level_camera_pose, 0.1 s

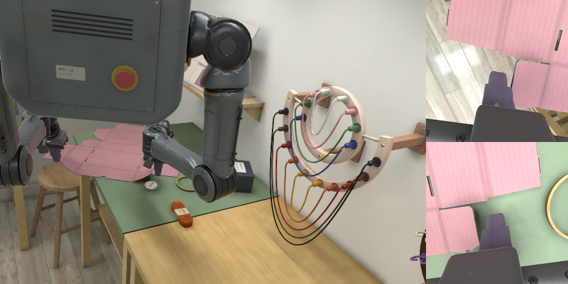R -112 681 1161, 2 94 34, 100 0 -6, 0. L -486 682 1179, 2 94 34, 100 0 -5, 0. Base. Camera 722, 6 42 91, 99 -13 0
R472670540502594534600500494000 L378670545502594534600500495000 B500500500

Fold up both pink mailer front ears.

R471671541502594534600500493000 L377670546502594534600500494000
